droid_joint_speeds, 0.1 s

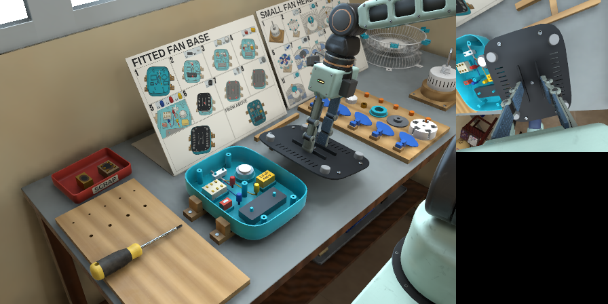R joints 84 67 68 96 -54 66 1, 431 -286 875, 2 22 -98, -5 -97 -22, 45. Torso joints 372. Base. Camera -25 461 1469, 57 -57 -59, -71 -70 -1

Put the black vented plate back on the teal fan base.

[-0.21, -0.34, 0.10, 0.57, -0.22, -0.28, 0.79, 0.74, 0.004, 0.000, 0.000, 0.00]
